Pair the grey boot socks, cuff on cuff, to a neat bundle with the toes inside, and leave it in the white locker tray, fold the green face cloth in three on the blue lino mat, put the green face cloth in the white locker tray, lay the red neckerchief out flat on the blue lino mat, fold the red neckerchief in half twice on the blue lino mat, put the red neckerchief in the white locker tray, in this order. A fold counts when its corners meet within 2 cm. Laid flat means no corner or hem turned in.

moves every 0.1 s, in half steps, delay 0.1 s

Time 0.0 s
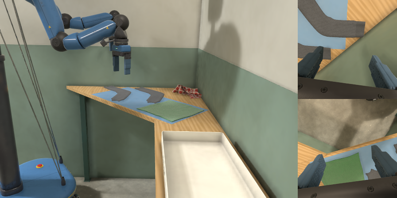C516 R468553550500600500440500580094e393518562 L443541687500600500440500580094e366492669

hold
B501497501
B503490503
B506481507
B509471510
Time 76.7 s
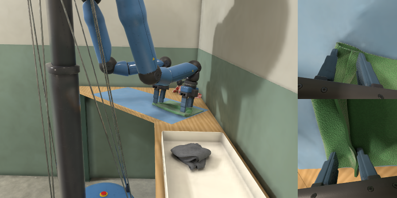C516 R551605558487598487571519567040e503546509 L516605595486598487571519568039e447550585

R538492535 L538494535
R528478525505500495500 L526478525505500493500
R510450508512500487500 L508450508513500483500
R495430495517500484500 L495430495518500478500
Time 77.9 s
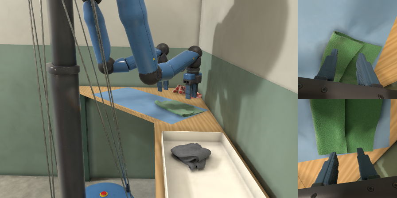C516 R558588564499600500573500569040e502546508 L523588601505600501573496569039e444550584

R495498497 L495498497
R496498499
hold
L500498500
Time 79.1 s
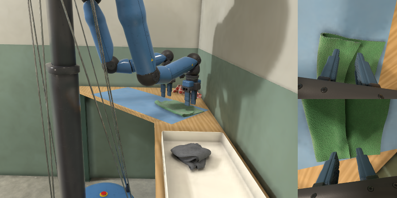C516 R557597562500600500576500565037e500547506 L528597602502600500584499554033e450549585

R499536496 L515536503500514502500
R500528498 L504528501
R500514500
R500504500500502500493 L498504500500500498492
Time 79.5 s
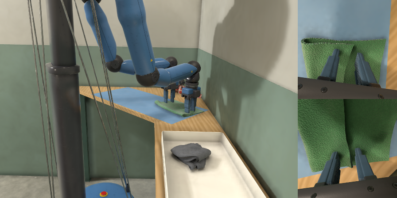C516 R557607561500600500578500562033e500547505 L533607603499600500591501541033e455547586

R498502498 L496502499
R495502497500500500493 L493502497500500500485
R492502493 L491502496
R492502493500500500493 L489502496500500500483
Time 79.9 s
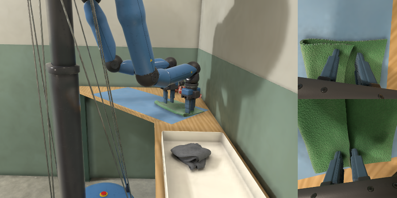C516 R557607561500600500579500562019e500548505 L532607603500600500591500541028e454548586

R490502492 L489502496
R490502494 L491502496
R493502495500500500500
L496502499
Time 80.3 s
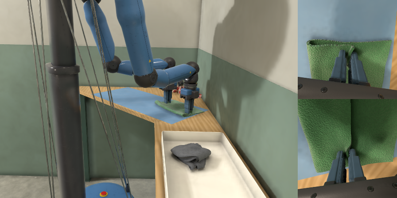C516 R555607559500600500579500562012e498548503 L530607602500600500591500541011e452548586

hold
R500502498500500500494 L498502498500498500494
R500502498500500500494 L498502498500498500494
R498502498500500500494 L498502498500500502494
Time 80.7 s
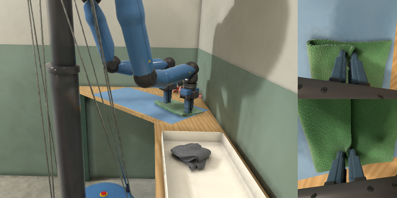C516 R555607559500600500579500562012e498548503 L530607602501600500591499541011e452548586

hold
R500504500 L498502500500500500500
hold
hold
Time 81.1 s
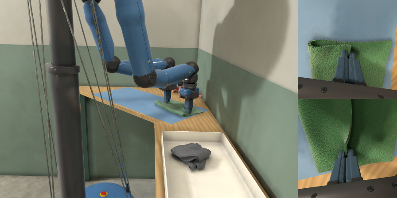C516 R555607559500600500579499562006e498548503 L530607602500600500591500541004e452548586

R500504500500500500490
hold
hold
hold
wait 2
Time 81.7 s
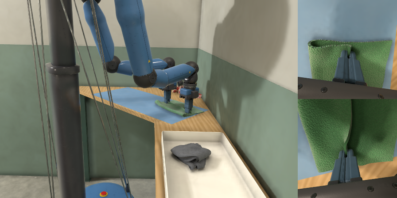C516 R555607559501600500579499562004e498548503 L530607602500600500591500541004e452548586

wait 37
R500502498 L498500498
R495490495500498500500 L492484493500496500500
R490476492 L485464489500492500500
R488466490500498500500 L485454487500492500500
R488466490 L485456487500492500500
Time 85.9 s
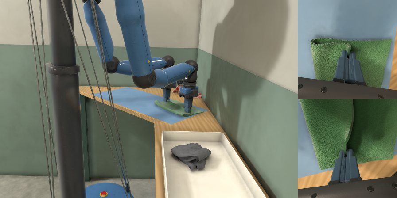C516 R554604558501600500578499562003e496549502 L528603601500600500590500544003e450549585

R492478493498498502500 L490474492
hold
R500500502500500500500
hold
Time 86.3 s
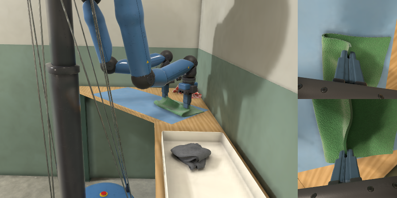C516 R552599557500600500578500563003e496549501 L526597599501600500588499547003e448549584

R500500500
hold
R500500500
R502500500 L502500502
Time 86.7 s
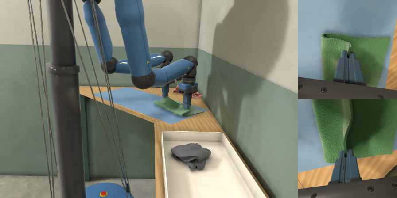C516 R552599557500600500578500563003e495549501 L526598599500600500588500547003e448549584

hold
hold
hold
R500500500
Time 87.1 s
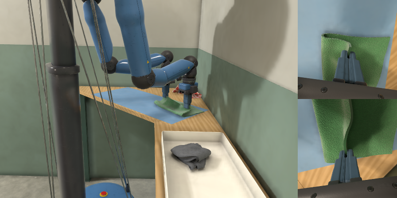C516 R553600557500600500578500563003e496549501 L527598600500600500588500547003e449549585

R490492494500498500500 L486490491500496500500
R475480481 L465476473500492498500
R463474469500498500500 L453468461499490496500
R457474464500496500500 L445470457499490496500
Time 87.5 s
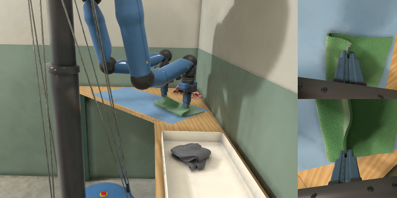C516 R550598555500600500577500564003e494550499 L523595597501600500587499549003e445550583

R457482464 L443478455500490498500
R457492464 L443490453500490498500
R457502464498498500500 L443502453500490500500
R459508464498496500500 L443512455498490502500
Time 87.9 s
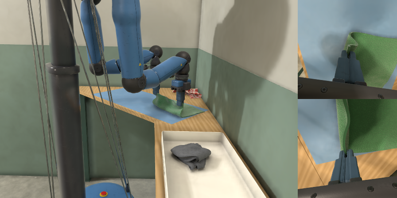C516 R541594547500600500576499565003e486551491 L511590587504600500583497556003e432552581

R462516467500496500500 L448522458499488504500
R465524471 L453530461499488506500
R470528476500498500500 L461536470499490504500
R478530482500496502500 L471538478498492502500
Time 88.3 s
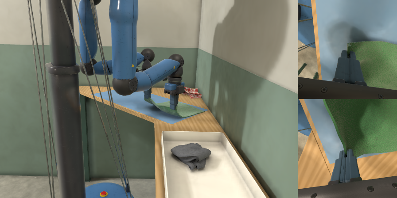C516 R532597540501600500575500567003e477552483 L499595578501600501578499563003e420551581

R485532487 L480540482498492500500
R487534488500498500500 L483542487500492500500
R492526492 L488532490500494500500
L495514495
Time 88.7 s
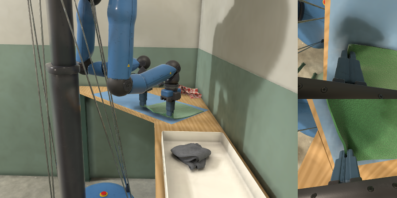C516 R529603537500600500573500568003e473551479 L494603574500600500574500567003e415551582

R498502498500498500500
hold
hold
hold
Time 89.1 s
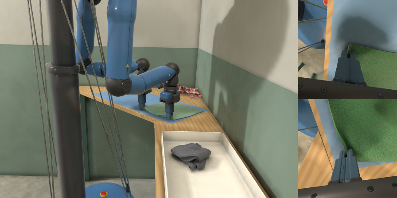C516 R528606536500600500573500569003e473551478 L493606573500600500573500568003e414551582

hold
R500498502
hold
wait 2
R510478508497504503500 L510474510497502503500
